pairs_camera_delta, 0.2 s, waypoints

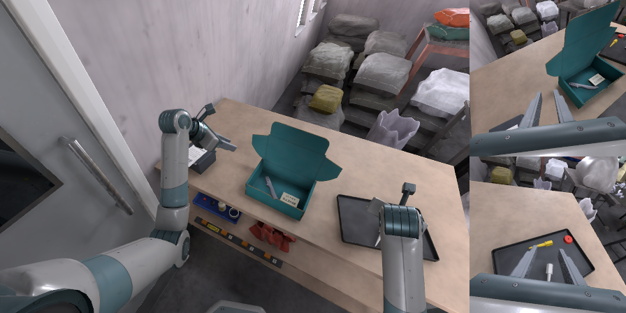R 525 189 694, 54 15 83, 71 45 -55, 55. L -18 -43 773, 56 19 81, 57 62 -54, 30. Base. Camera 739, 0 -66 -75

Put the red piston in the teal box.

R: position x=+34 y=+2 z=+8 rotation rx=+2.5 ry=+8.5 rz=+8.6 | L: position x=+0 y=+0 z=+0 | base forward=+0 left=+0 turn_left=+0.0
